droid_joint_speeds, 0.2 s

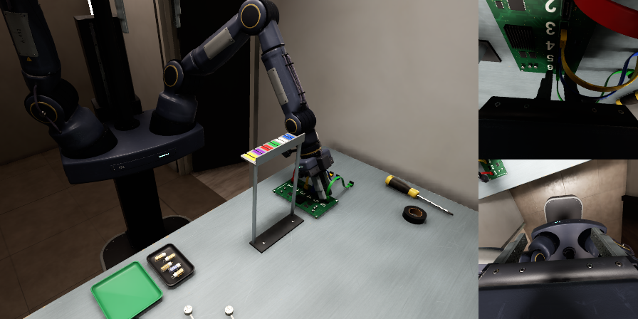R joints -58 25 -1 61 -11 110 55, 305 47 498, 0 0 -100, 0 -100 0, 110. L joints 18 44 -11 94 -23 4 4, 572 409 37, 50 10 -86, -19 98 0, 18. Torso joints 532. Camera 1068 -177 617, -73 43 -53, 52 86 -1

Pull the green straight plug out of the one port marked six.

[0.00, 0.00, 0.00, 0.00, 0.00, 0.00, 0.00, 0.00, 0.00, 0.00, 0.00, 0.00, 0.00, 0.00, 0.00, 1.00, 0.000]
